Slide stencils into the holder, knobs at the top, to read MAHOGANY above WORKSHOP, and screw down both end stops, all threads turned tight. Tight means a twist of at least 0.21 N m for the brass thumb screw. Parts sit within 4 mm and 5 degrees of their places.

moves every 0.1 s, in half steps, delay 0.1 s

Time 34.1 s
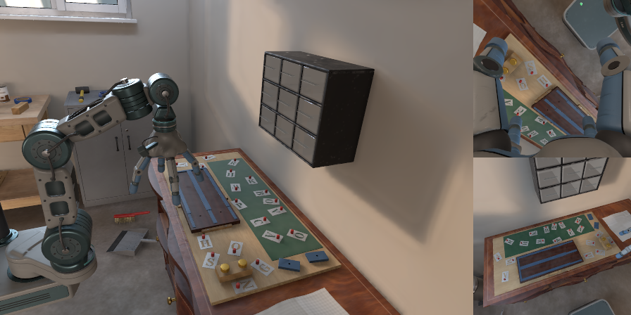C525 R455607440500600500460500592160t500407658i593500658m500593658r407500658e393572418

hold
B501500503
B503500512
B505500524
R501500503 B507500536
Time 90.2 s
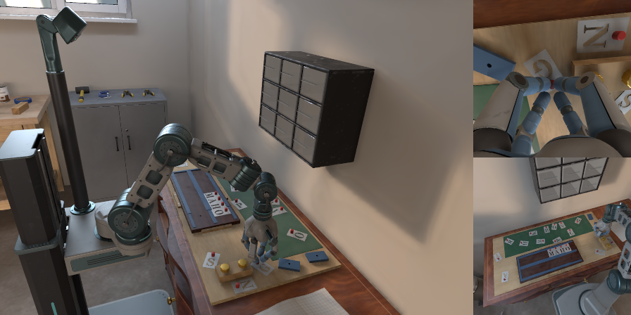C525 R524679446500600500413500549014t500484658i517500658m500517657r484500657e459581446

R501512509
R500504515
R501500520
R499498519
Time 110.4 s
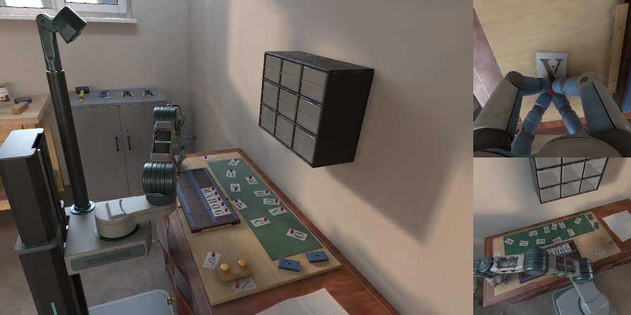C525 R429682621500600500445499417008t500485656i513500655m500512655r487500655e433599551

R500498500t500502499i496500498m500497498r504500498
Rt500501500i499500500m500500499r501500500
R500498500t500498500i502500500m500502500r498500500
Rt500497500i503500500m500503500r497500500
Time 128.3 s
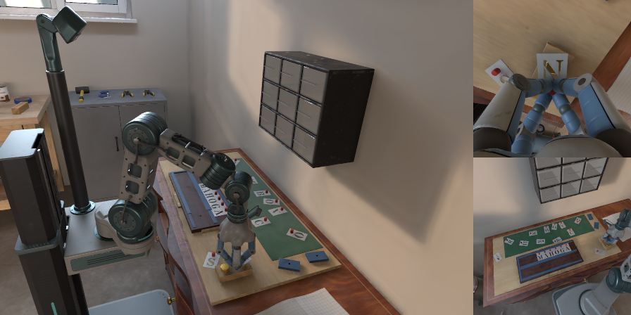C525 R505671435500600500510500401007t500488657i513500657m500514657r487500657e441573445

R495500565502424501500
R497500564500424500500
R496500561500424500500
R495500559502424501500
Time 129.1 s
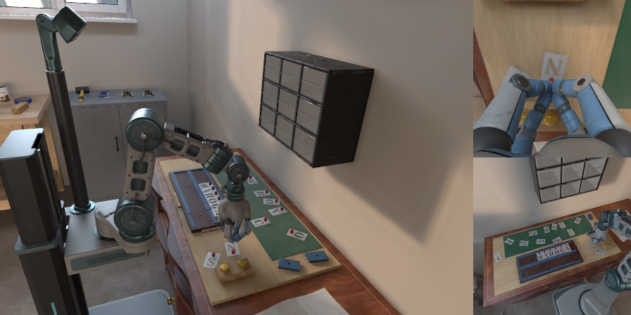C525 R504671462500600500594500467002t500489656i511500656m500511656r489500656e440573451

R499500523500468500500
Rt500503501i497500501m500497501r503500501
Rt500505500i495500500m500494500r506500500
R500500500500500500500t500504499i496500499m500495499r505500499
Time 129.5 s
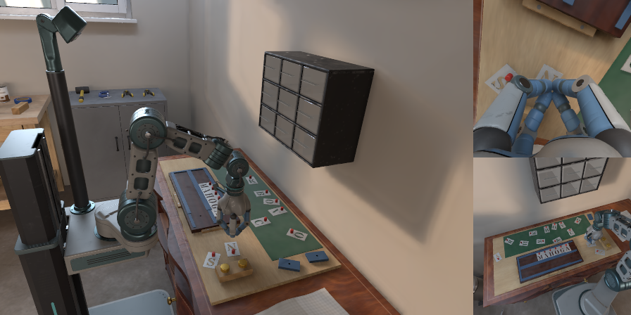C525 R503671468500600500600500495004t500489658i512500658m500512658r488500659e441573453

R501504487t500502499i498500499m500498499r502500499
R503508471t500495498i504500498m500504498r496500498
R504510465500522500500t500489499i509500498m500510498r490500498
R503508471500548500500t500489499i510500499m500510498r490500498
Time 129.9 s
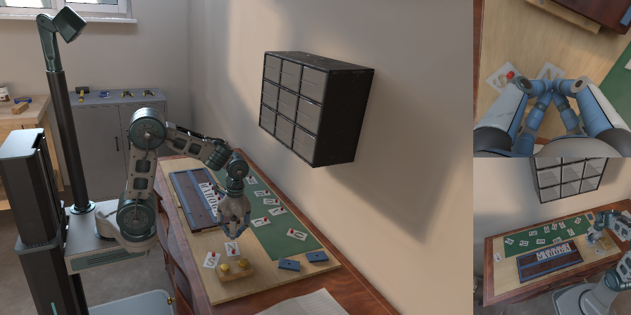C525 R503672465500600500600500495005t500488659i512500659m500513659r488500659e441573452

R502508479500564500500t500493500
R501508481500566500500m500504500
R501510483500550500500
R502516486500528500500
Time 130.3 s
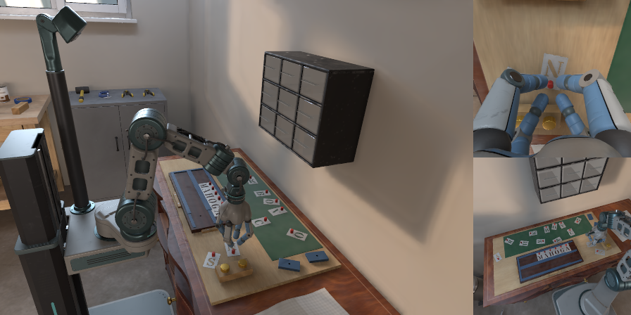C525 R504674460500600500590500456025t500478658i522500658m500522657r478500657e442573451

R502514490500512500500
R500506494
hold
hold
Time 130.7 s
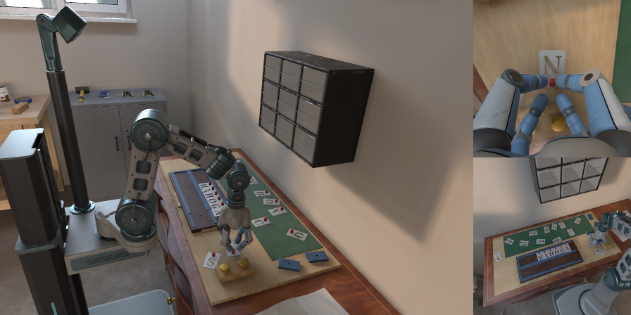C525 R504676458500600500583500444025t500478658i522500658m500522657r478500657e443573451

R500516500
R500532500
R500532500
R500520500
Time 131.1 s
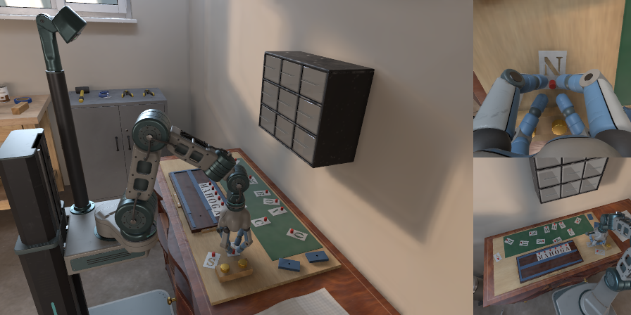C525 R504679458500600500583500445025t500478658i522500658m500522657r478500657e445573451

R500508500
hold
hold
Rt500506500i494500500m500495500r505500500
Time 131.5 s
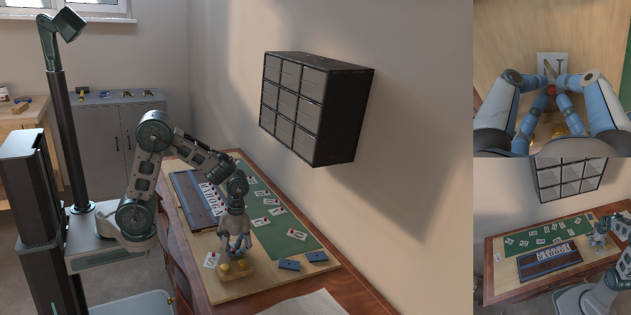C525 R504682458500600500583500445025t500478658i522500658m500522657r478500657e447574451

hold
Rt500506500i494500500m500495500
Rt500506500i494500500m500495500r505500500
Rt500506500i494500500m500495500r505500500
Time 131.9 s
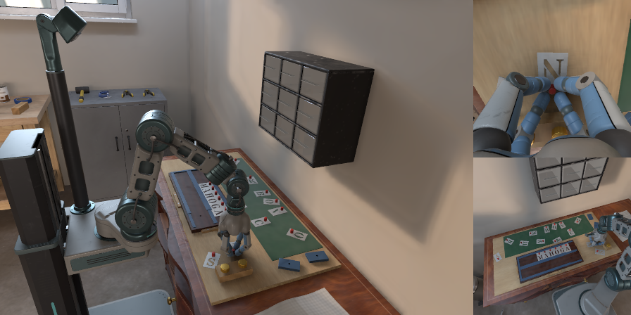C525 R504682458500600500583500445014t500484658i517500658m500518657r482500657e446574451

Rt500506500i494500500m500495500r505500500
Rt500501499i498500499m500499500r505500500
Rt500504498i495500497m500496498r503500498
Rt500507496i490500494m500491495r507500495
Rt500509496i487500494m500488494r510500494
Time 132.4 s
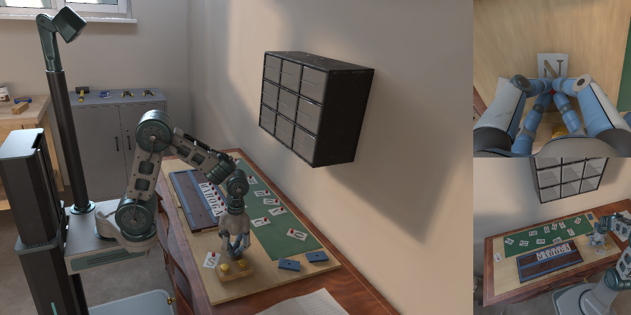C525 R504682458500600500583500445009t500487658i514500658m500515658r486500658e446574451

Rt500507497i490500495m500491495r508500496
hold
hold
R499482502m500490495
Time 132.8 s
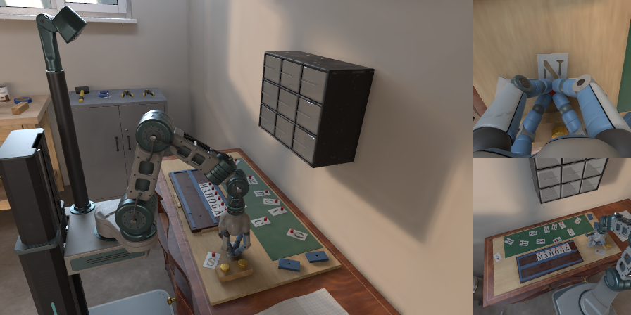C525 R504682458500600500583500445007t500488658i513500658m500515657r486500657e446574451

R500464504
R500454515500492500500t500507496r509500495
R497454527500482500500i490500494
R498466536500472500500i489500494
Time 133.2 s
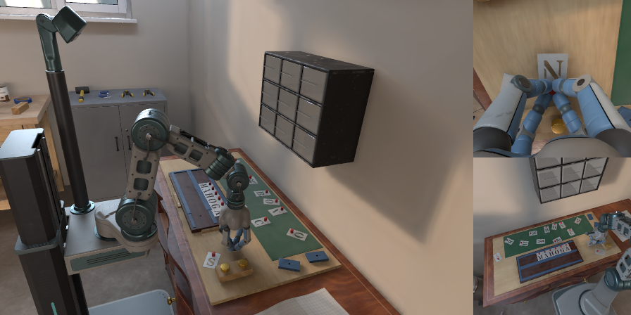C525 R504676459500600500584500446007t500488658i513500658m500515657r486500657e443573451

R497480538500466500500
R497494538500462500500
R498498536500462500500
R497500533500462500500
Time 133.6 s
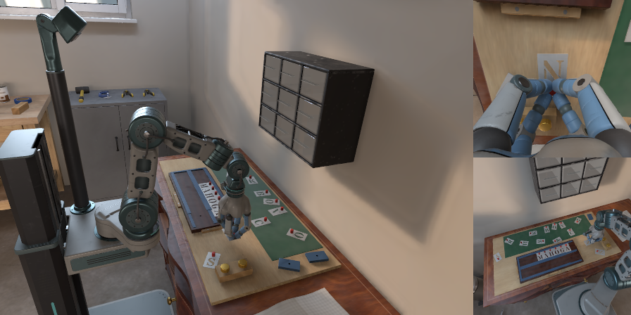C525 R504671467500600500595500467007t500489657i512500658m500515657r486500657e441572453

R498500532502462501500
R499500530502462501500
R499500530500462500500
R497500529500462500500m500489494r510500495
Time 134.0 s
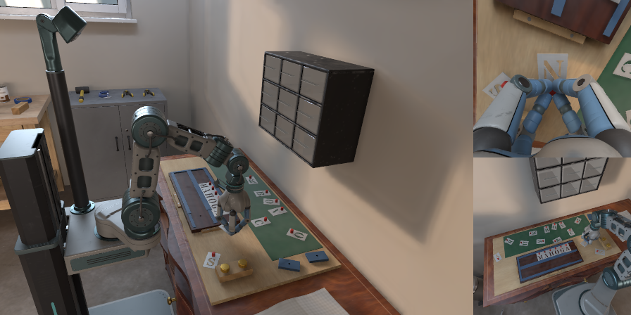C525 R503671473500600500600500495007t500489657i512500658m500515657r486500657e442572455

R497500527500462500500t500508496i488500494m500488494
R498500525500462500500
R499500528500462500500r511500495
R499500528500462500500m500487494
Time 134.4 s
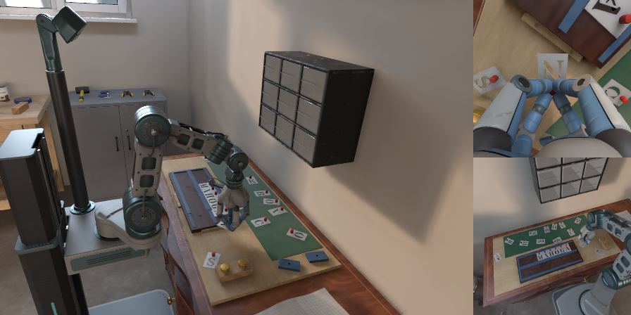C525 R503671479500600500597500523007t500489657i512500658m500514657r486500657e443572457

R497500527500462500500i487500493
R497500527500464500500
R497498527500464500500
R499498530500462500500
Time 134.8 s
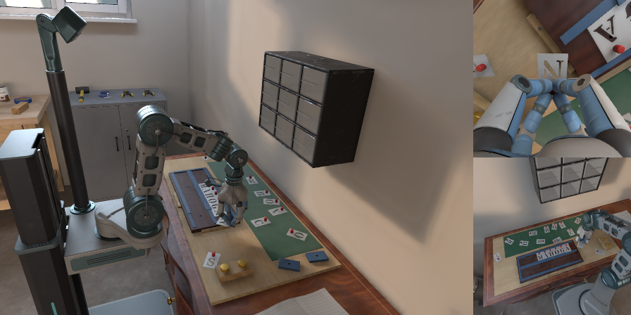C525 R502671485500600500587500549007t500489658i512500658m500514658r487500657e444573459

R499500530500462500500
R498500532500462500500
R498500532500462500500
R498500536500462500500
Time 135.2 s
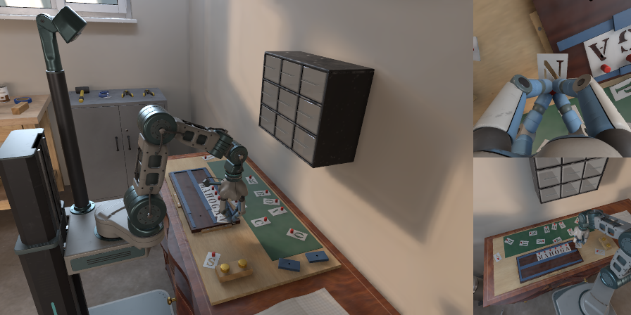C525 R502671491500600500570500571007t500489658i512500658m500514658r487500657e445573461

R497502538500462500500
R497506538500466500500
R496510535502472501500
R497516527502482501500e513508510
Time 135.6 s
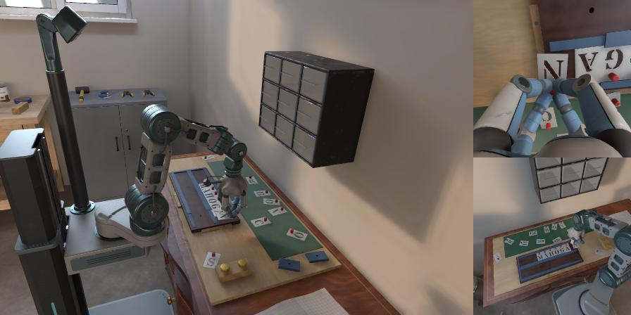C525 R502671499500600500549500587007t500489658i512500658m500514658r487500657e447573465

R499520517500492500500e512508507
R500514506
hold
hold
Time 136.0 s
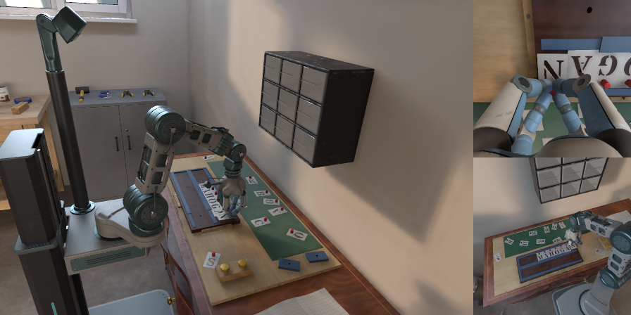C525 R501675503500600500541500591007t500489658i512500658m500514658r487500657e450575467

hold
R499508497502498494500
R497514497503498493500
R494512498503500493500
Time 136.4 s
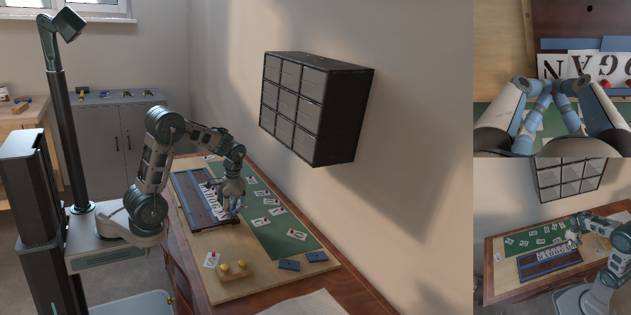C525 R501675503501600500541499591007t500489658i512500658m500514658r487500657e449574466

R496508500
R496504498
R496502498
R498504499498500506500
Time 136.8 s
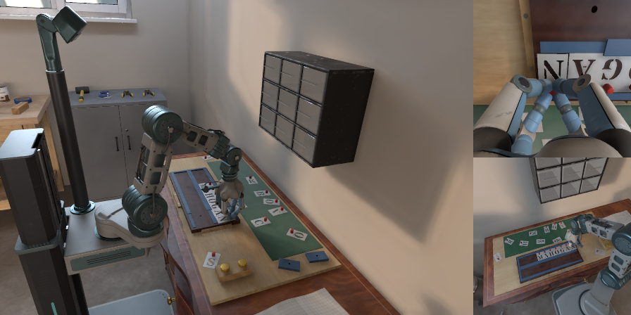C525 R501677503504600502541497591007t500489658i512500658m500514658r487500657e448574466

R501504503496500509500
R501504507496498509500
R497502514
R490502528500500500500
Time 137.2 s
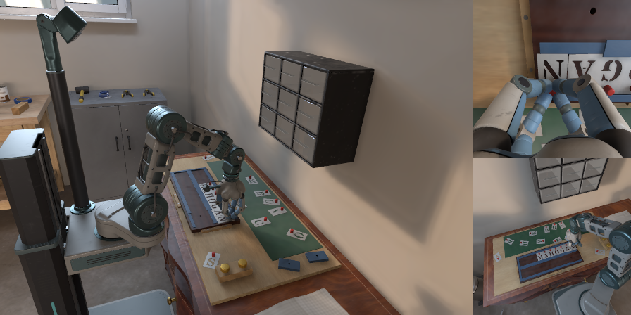C525 R500678503499600500540500592007t500489658i512500658m500514658r487500657e451575468

R484502539
R483502541i488501494m500487493r511501494
R485500537
R492500525
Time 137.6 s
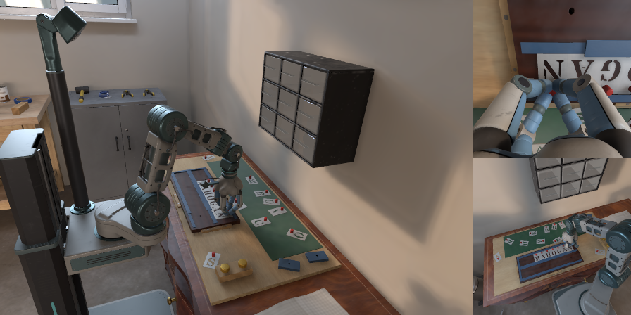C525 R498678510500600500540500592007t500489658i512500658m500514658r487500657e451575471

R497502514t500506497i491500496m500490495r509500496
R498500504t500502499i497500498m500497498r503500498
R499498502t500499500i501500500m500501500r499500500
Rt500497500i503500500m500503500r497500500
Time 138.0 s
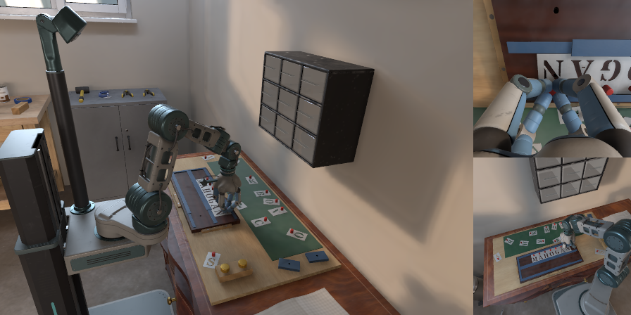C525 R497678513500600500540500592007t500488658i513500658m500514658r486500657e451575472

Rt500495500i505500500m500505500r495500500
Rt500489499i510500499m500510499r490500499
Rt500492500i508500500m500506500r493500500
Ri505500500m500503500r496500500
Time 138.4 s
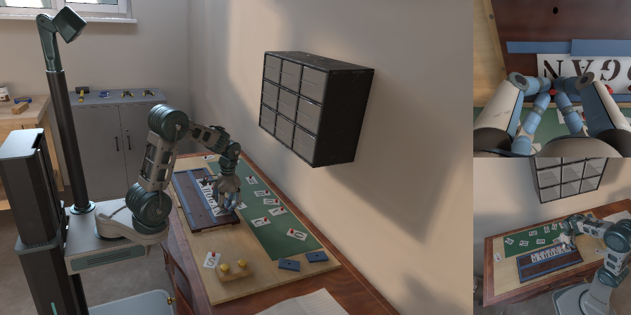C525 R497678514499600500540500592018t500482658i518500658m500520657r481500657e451575472

R500496500i501500500
R498480506
R495464517500502500500
R488466549500514500500
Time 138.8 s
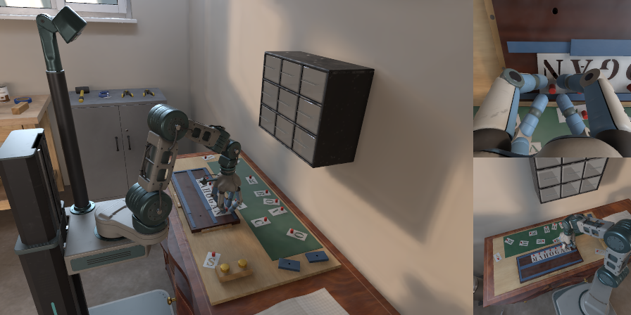C525 R496676514499600500540500592027t500477658i523500658m500523657r477500657e451575472

R481476583502530501500
R473488608502542501500
R470496615503552499500
R470500615503560499500
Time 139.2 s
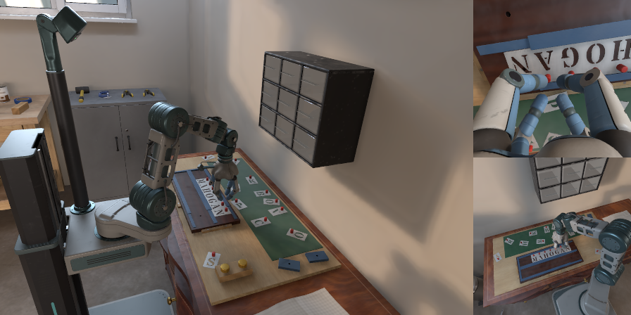C525 R493671529500600501557500582026t500477658i523500658m500523657r477500657e451575479

R472500614503564499500
R471500611504568502500
R472502610504570502500e508518570
R474500606504572500500
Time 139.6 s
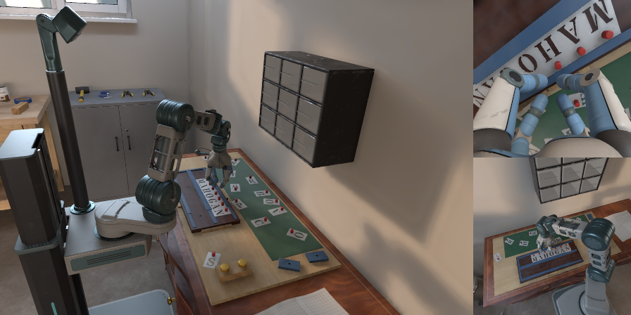C525 R487671554500600502587499549026t500477658i523500658m500523657r477500657e453577495

R474500606504574500500
R473500608506576502500
R474500606506576502500
R473500603506576502500
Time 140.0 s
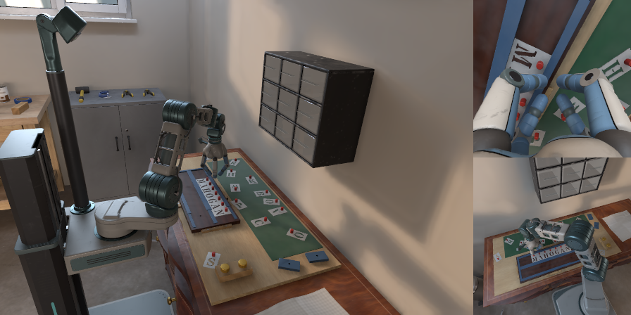C525 R481671577501600504600499497026t500477658i523500658m500523657r477500657e454581512

R472500605506574502500
R474500606504574502500
R474500606504572502500
R472500610506570502500
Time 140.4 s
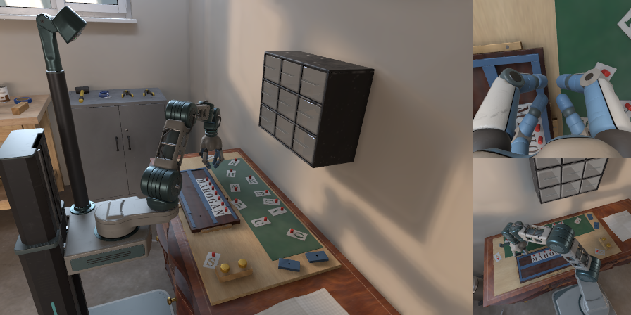C525 R476671599502600505584501445026t500477658i523500658m500523657r477500657e452586530

R471500611505568504500e486550592
R472500614503564503500
R472502614503558503500
R472504610502550501500
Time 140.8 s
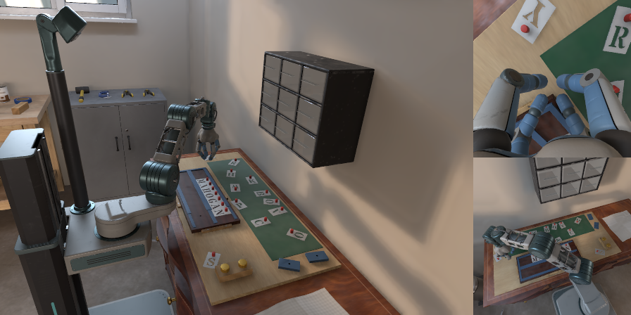C525 R470671622502600506548504412026t500477658i523500658m500523657r477500657e449596550

R476510596502540501500
R483520567502524501500
R493526534503512499500
R499518513
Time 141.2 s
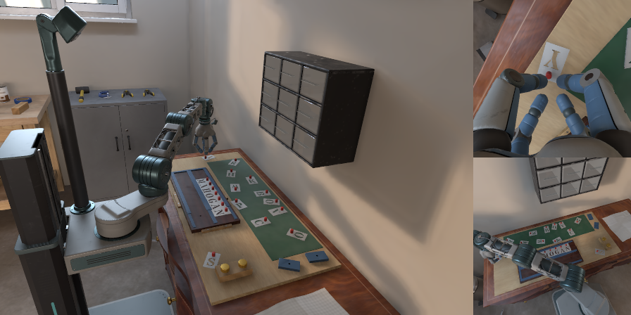C525 R465673642502600505520505402026t500477658i523500658m500523657r477500657e443612569

hold
hold
hold
hold
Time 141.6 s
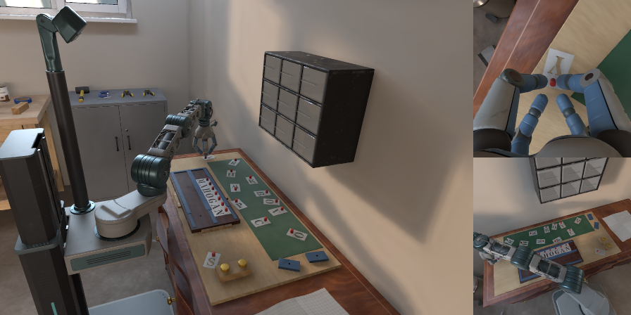C525 R465676644503600506518506402026t500477658i523500658m500523657r477500657e442613571

hold
R502518501
R502532501
R502532501
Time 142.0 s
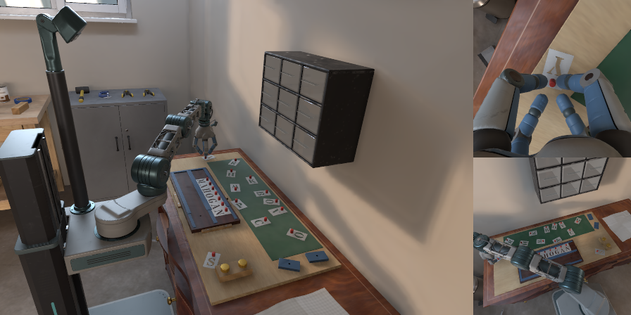C525 R465677644503600507518506402026t500477658i523500658m500523657r477500657e442614571

R500520500
hold
hold
hold
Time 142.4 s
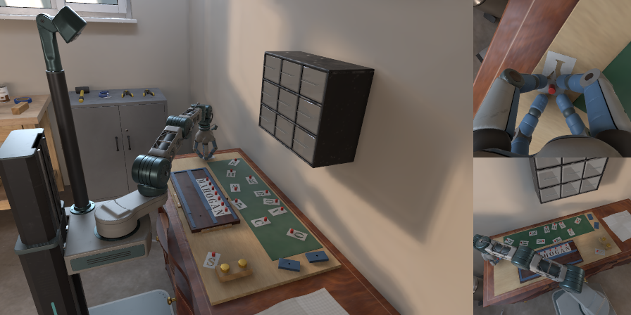C525 R465682644503600506519506402026t500477658i523500658m500523657r477500657e443615571

Rt500505500i495500500m500495500r504500501
hold
Rt500506500i495500500m500495500r505500500
Rt500506500i495500500m500495500r506500500
Rt500506500i495500500m500495500r506500500
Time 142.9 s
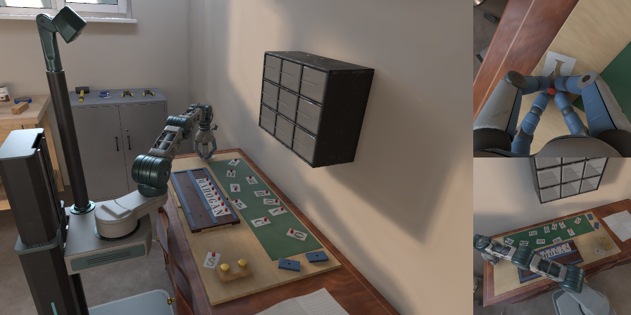C525 R465681644503600507519506402017t500482658i518500658m500518658r481500658e443615570

Rt500506500i495500500m500495500r505500500
Rt500506500i495500500m500495500r506500500
Rt500501499i494500499m500500499r501500499
Rt500504497i495500497m500494497r506500497
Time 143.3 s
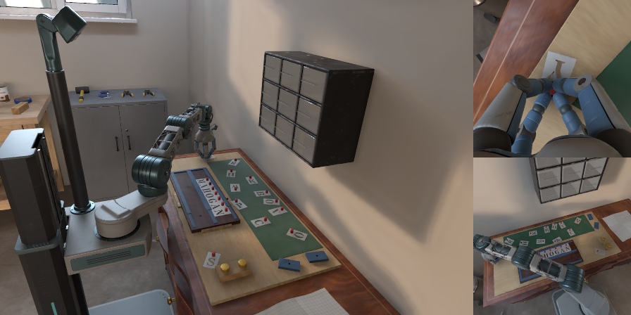C525 R465681644503600507519506402008t500488659i514500658m500515658r486500658e443615570

Rt500507495i491500494m500489494r510500494
Rt500509496i490500494m500487494r512500494
Rt500507497i492500496m500490495r510500495
hold
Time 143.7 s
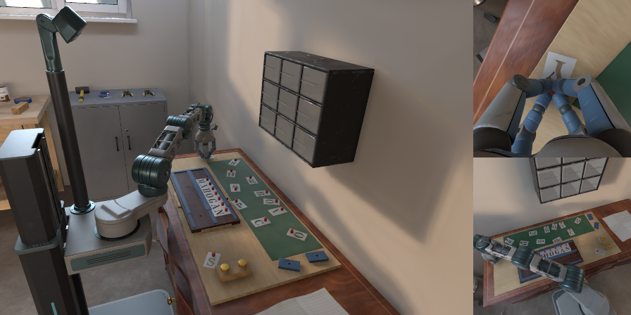C525 R465682644503600506519506402007t500488657i513500657m500514658r486500658e443615570

Ri492500496
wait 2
R500482500i491500495m500489495r510500495
R502464494
R505450476500494500500t500507496i490500495m500489494r511500494
